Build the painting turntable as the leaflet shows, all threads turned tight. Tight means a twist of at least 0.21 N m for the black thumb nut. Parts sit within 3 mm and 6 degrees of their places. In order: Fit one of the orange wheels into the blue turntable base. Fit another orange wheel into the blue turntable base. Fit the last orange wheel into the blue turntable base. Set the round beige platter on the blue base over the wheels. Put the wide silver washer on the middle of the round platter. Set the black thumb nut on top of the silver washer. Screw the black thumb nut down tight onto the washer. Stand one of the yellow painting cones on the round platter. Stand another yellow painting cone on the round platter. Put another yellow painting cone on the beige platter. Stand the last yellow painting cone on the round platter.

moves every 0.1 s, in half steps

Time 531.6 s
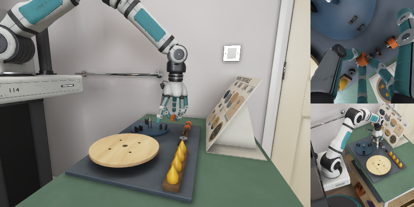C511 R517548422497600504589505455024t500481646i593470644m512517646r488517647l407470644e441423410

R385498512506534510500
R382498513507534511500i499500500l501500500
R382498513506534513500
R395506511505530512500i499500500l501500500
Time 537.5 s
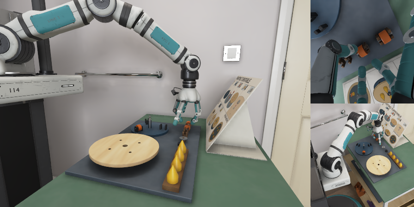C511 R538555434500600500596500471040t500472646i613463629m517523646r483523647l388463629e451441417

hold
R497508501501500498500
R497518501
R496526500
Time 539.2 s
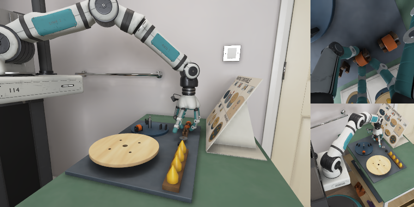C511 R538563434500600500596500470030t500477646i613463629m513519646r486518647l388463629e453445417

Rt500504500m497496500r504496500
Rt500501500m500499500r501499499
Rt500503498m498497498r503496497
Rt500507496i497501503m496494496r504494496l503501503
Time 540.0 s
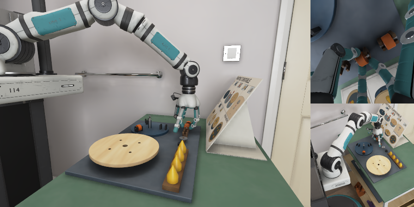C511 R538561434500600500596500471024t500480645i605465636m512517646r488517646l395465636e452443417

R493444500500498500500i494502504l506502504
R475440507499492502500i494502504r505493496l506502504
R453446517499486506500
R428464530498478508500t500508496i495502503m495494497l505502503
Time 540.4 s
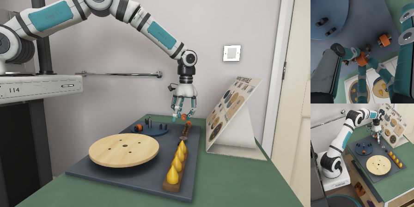C511 R533549436498600500597501476024t500480646i598468640m512516646r488516646l402468640e447434418

R406486539499470511500i495502503l505502503
R395496543500466512500
R392498544500466512500i496501502l504501502
R392498544500466512500
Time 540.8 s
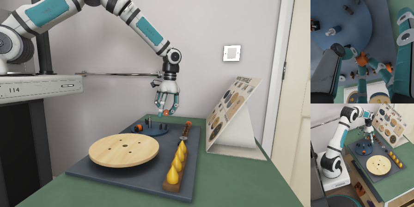C511 R511548446491600498600509499024t500480646i593469643m512516646r488516646l407469643e439424422

R396502542502468513500
R411512534502472513500i498501501l502501501
R432522526501478510500
R462528515501488505500
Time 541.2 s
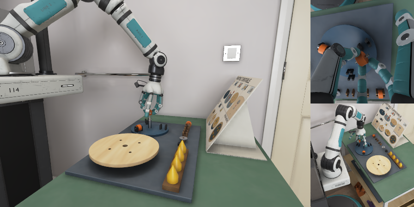C511 R492551454484599496597516520024t500480646i591470644m512516646r488516646l409470644e433419427

R485530505i498501501m494494496l502501501
R496518500
hold
hold
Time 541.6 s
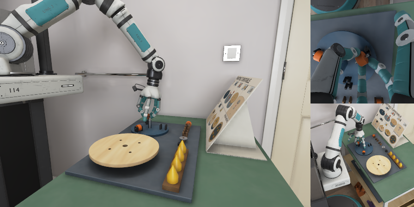C511 R491555455483599496596517522024t500480646i589471645m512517646r488516646l411471645e434421428

hold
R498498499
R498504499
R500516500
R500522500503502499500
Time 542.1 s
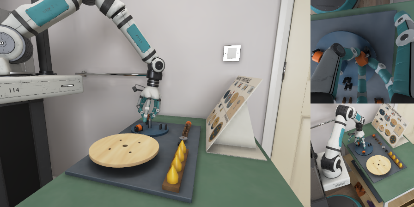C511 R491557455483599496596517522024t500480646i589471645m512517646r488516646l411471645e435422428

R499520502
R498510499
hold
R497500498
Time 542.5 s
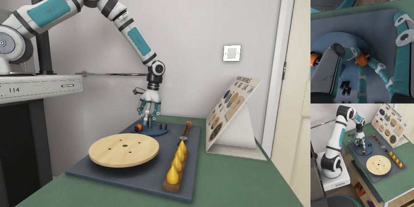C511 R491560455483599498596517521024t500480646i589471645m512517646r488516646l411471645e436424429

hold
hold
R498502499t500504498m497497498r502497498
R498508499t500501500m499500500r500499500
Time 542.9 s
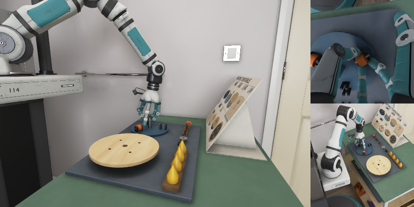C511 R491560455483599498596517521024t500480646i589471645m512517646r488516646l411471645e437424429

Rt500499500m500501500r500501500
Rm501501500r500501500
Rt500499500r500501500
Rm501501500r499501500
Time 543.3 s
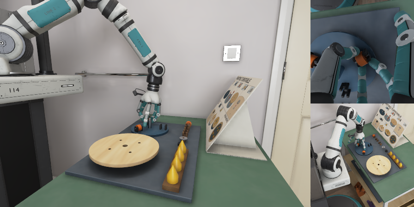C511 R491561455483599498596517521028t500478646i589471645m513518646r487518647l411471645e437425429

Rt500495500i502499499m503504500r497504500l498499499
R497496501t500494500i512496493m503505500r496505500l488496493
R497482501i515495491m503504500r497504500l485495491
R498468499i514495491l486495491
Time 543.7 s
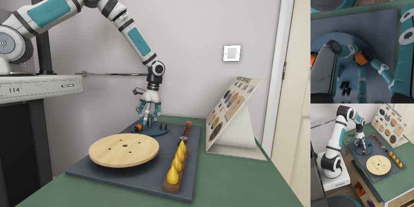C511 R491559455483599498596517521039t500472646i601467639m516522646r483522646l399467639e436424429

R505462499498502499500i512496491l488496491
R516466496498506499500i509497493r500501500l491497493
R542476494499514495500
R572484491498520492500i503499497l497499497
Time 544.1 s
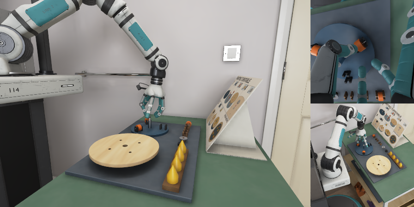C511 R498553454486599498598514514040t500472646i611464631m516523646r483523647l389464631e436422427

R597490488499528490500
R611494487500532488500i503499497l497499497
R616496486498534487500
R615498488498536487500
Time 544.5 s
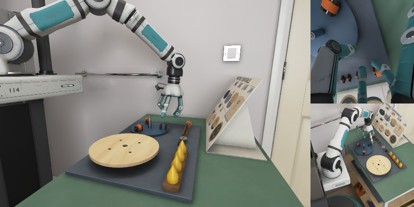C511 R523552451493600499599507490040t500472646i611464631m516523646r483523647l389464631e444432425

R606502487501532487500
R592506488502528488500
R565510491501520491500
R539514497501512494500
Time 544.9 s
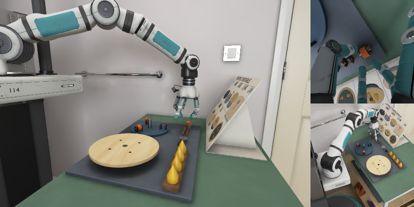C511 R541554449499600500596501472040t500472646i612464630m517523646r483523647l388464630e452446424

R514508499
hold
R498496499
R498498499
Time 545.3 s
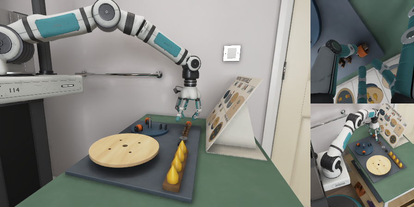C511 R542555449500600500596500471040t500472646i612464630m517523646r483523647l388464630e453448424

hold
hold
hold
hold
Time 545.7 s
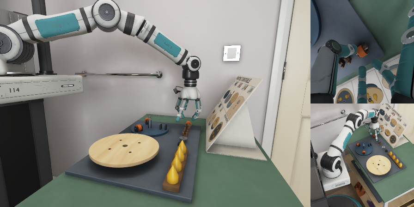C511 R542555449500600500596500471040t500472646i612464630m517523646r483523647l388464630e453448424

R497506498
R497516498
R497526498
R498528499
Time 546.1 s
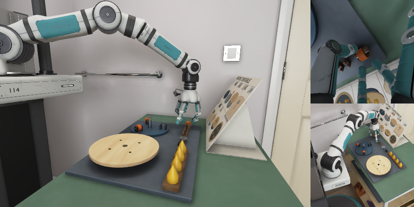C511 R542560449500600500596500471040t500472646i612464630m517523646r483523647l388464630e453450424

R498522499
R498516499
hold
hold
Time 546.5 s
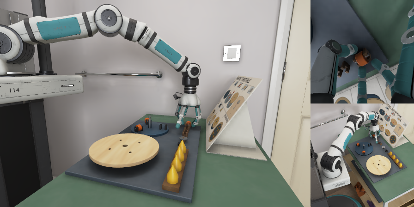C511 R542563449500600500596500471040t500472646i612464630m517523646r483523647l388464630e454453424

hold
R496498500
hold
hold
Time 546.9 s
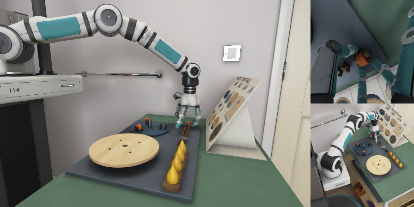C511 R542563449500600500596500471040t500472646i612464630m517523646r483523647l388464630e454453424

hold
hold
Rt500501500i501500499m499499500r501499500l499500499
Rt500504500m497496500r503496500
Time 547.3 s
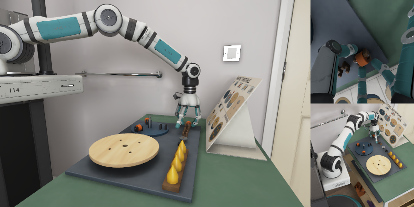C511 R542563449500600500596500471039t500472646i611464631m516522646r484523647l389464631e454453424

Rt500504500
Rt500504500m497496500r503496500
Rt500504500m497496500r503496500
Rt500504500m497496500r503496500
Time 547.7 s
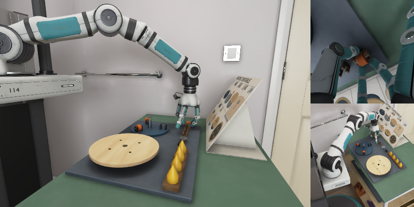C511 R542563449500600500596500471028t500478646i610464631m513518647r487518647l390464631e454453424

Rt500504500m500499500r502498500
Rr500500499
Rt500503499m497496498r503496498
R498498499t500506496i499500501m495493496r505493496l501500501
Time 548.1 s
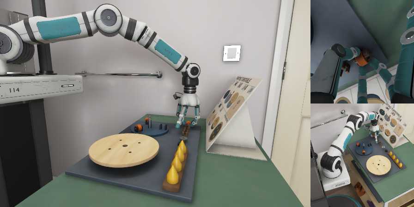C511 R542563449500600500596500471026t500480647i610464631m513518647r488518647l390464631e454453424

R498496499t500508495i496501504m493491495r506491495l504501504
R497486498i493502505l507502505
R497470498i493502506l507502506
R497452498i494502505l506502505
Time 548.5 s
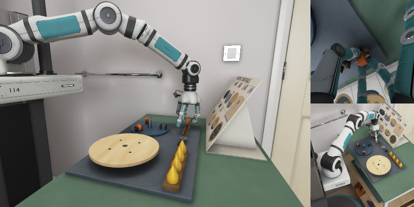C511 R542559449500600500596500471024t500480646i604466637m512516646r488516646l396466637e454451424

R494438499500504500500i494502504m495493496r506493496l506502504
R483432493500520500500
R471434486503540499500t500508496i499501501l501501501
R457454478507558500500
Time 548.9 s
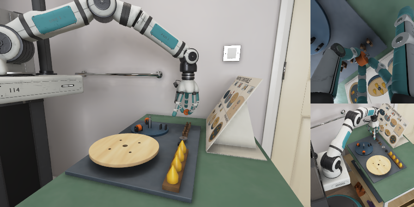C511 R538546447501600502588500452024t500480646i596469642m512516646r488516646l404469642e449440422

R447478472509572501500
R441492471510578503500
R441496471510580503500
R442498469510580503500
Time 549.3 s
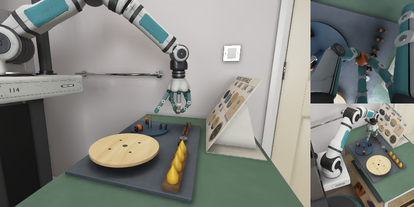C511 R526545441503600508546506412024t500480646i600468640m512516646r488516646l400468640e442427418

R442498469510578506500
R442500472512578507500
R444504473512578507500
R449522476509568508500
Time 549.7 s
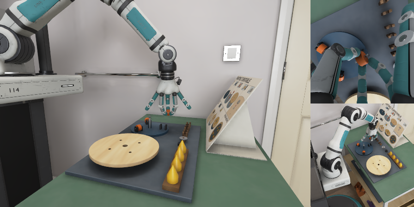C511 R514546435505599515490515402024t500480646i600468640m512516646r488516646l400468640e435418413

R459538479508554507500
R476542486504532505500
R490534494
R496520500
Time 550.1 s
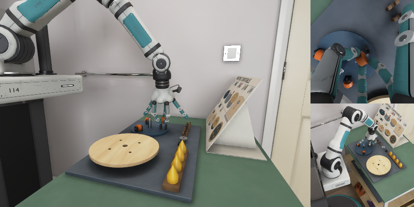C511 R510555433505599516470517406024t500480646i600468640m512516646r488516646l400468640e436419412

R497506501500500500500m494494496r506494496
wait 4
R498496499
hold
hold
